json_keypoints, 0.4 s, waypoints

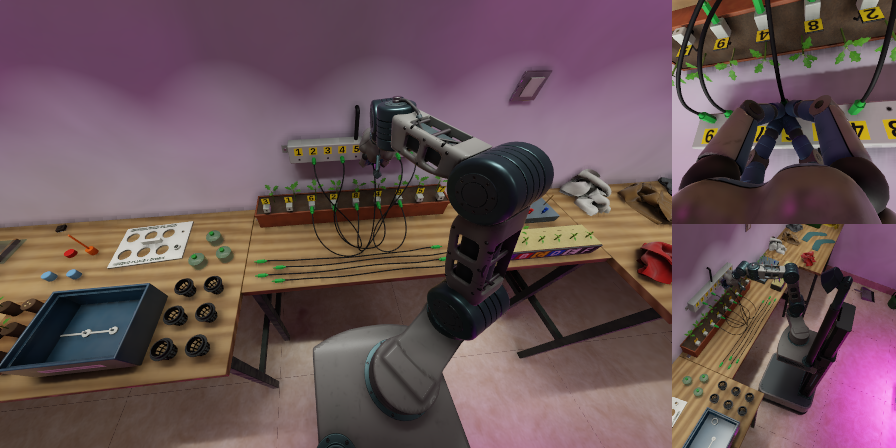R 653 -66 290, 58 -13 -80, 71 56 42, 0, tips 0 -10 159, 16 0 158, 0 7 156, -9 0 158. Base. Head -8 50. Camera 16 152 726, 64 -9 -77, -14 -99 0
{"arm": {"points": [582.8, -50.5, 386.2, 645.6, -72.0, 285.7, 659.8, -60.8, 294.1], "thumb": [0.0, -10.4, 159.1], "index": [15.8, 0.0, 158.3], "middle": [0.0, 7.4, 156.4], "ring": [-9.4, 0.0, 158.0]}, "base": [0.0, 0.0, 0.000], "head": [-0.141, 0.872]}

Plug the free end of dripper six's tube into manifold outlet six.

{"arm": {"points": [592.9, -50.8, 386.6, 655.7, -72.2, 286.1, 669.9, -61.0, 294.5], "thumb": [-2.0, 16.7, 141.1], "index": [-20.2, -4.0, 133.3], "middle": [0.0, -23.9, 131.6], "ring": [25.6, 0.0, 130.9]}}
